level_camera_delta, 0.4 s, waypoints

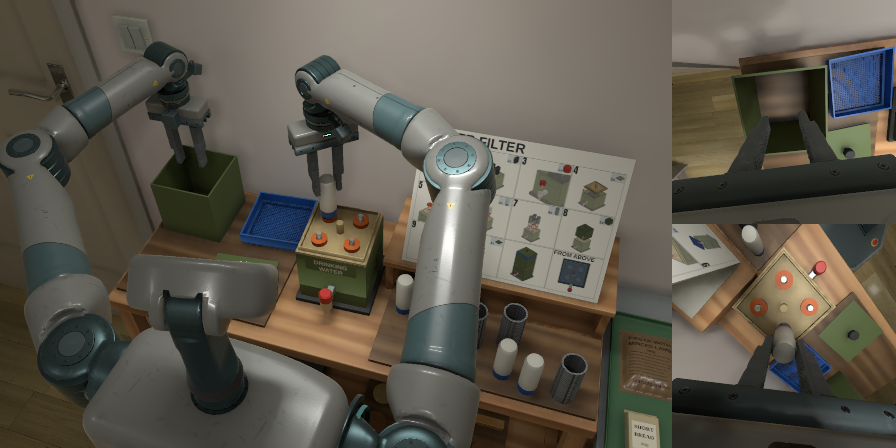R -57 919 991, 0 100 0, -94 0 -34, 35. L -378 977 1160, 0 100 0, 96 0 -29, 46. Base. Camera 1175, -3 72 69, 100 4 0

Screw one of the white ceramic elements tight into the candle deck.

R500502500500624500498 L501500500500500500500 B500499500
